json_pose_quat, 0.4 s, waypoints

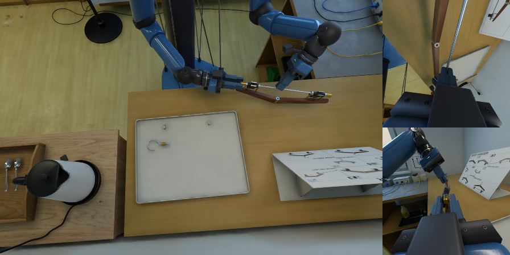R 432 -45 145, 68 73 0, 73 -68 9, 21. L 535 77 155, 10 -57 -81, 64 -59 49, 4. Base. Camera 699 -437 897, -27 16 -95, 54 84 -2
{"right": {"position": [0.432, -0.045, 0.145], "rotation": [0.255, -0.635, -0.311, -0.660], "gripper": 0.021}, "left": {"position": [0.535, 0.077, 0.155], "rotation": [0.299, 0.889, 0.342, -0.059], "gripper": 0.004}, "base": [0.000, 0.000, 0.000]}

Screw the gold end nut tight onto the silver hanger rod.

{"right": {"position": [0.432, -0.045, 0.146], "gripper": 0.000}, "left": {"position": [0.534, 0.077, 0.156], "rotation": [0.300, 0.889, 0.342, -0.058], "gripper": 0.000}}
